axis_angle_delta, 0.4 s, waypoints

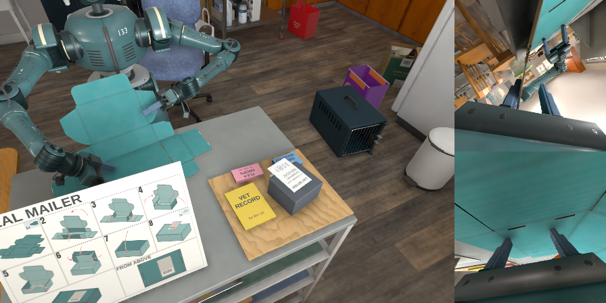R 599 -120 18, -8 62 -78, -99 -12 0, 77. L 406 44 90, 26 -95 -15, 68 7 73, 36. Base. Camera 1296 -28 757, -63 29 -72, 41 91 0

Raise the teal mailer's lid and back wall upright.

right position: -0.1 0.0 -1.6; rotation: -0.87 0.37 0.33 1.3; gripper: 7.8
left position: 6.7 0.8 2.2; rotation: -0.12 0.99 0.02 35.6; gripper: 3.6
base: 0.0 0.0 0.0
